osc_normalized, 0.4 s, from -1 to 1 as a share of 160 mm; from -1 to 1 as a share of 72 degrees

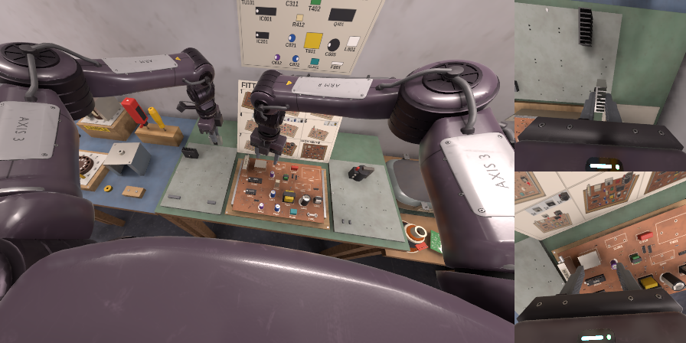R 506 33 107, 1 -1 -100, -26 -96 0, 60. L 581 256 105, 1 0 -100, 100 0 1, 17. Base. Camera 125 13 635, 51 8 -86, 15 -99 0

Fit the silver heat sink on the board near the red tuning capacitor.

[0.049, -0.508, 0.029, 0.003, 0.004, -0.218, -0.09, -0.094, -0.525, 0.143, 0.000, 0.000, 0.000, 0.85, 0.000, 0.000, 0.000]
